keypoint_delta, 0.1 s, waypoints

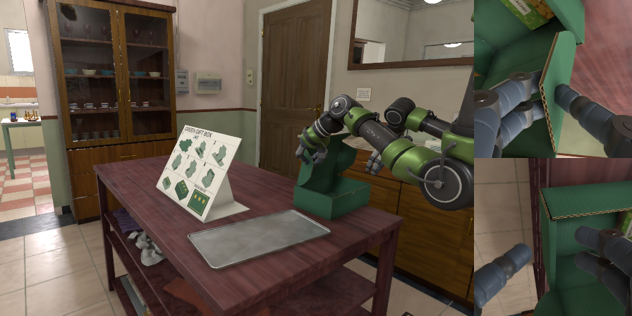R 517 296 1049, -34 94 10, -71 -18 -68, 35, tips 0 -27 145, 12 26 147, -12 25 147. L 250 243 967, 5 79 60, -100 5 2, 0, tips 0 8 145, 12 -8 148, -12 -4 144. Base. Camera 431, 0 24 97, 100 -1 0

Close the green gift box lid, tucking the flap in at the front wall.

R476521506505498514489496520t500499501i500500500m500500500 L500500499500498502500498502t500476487i500510496m500528479 B500500500
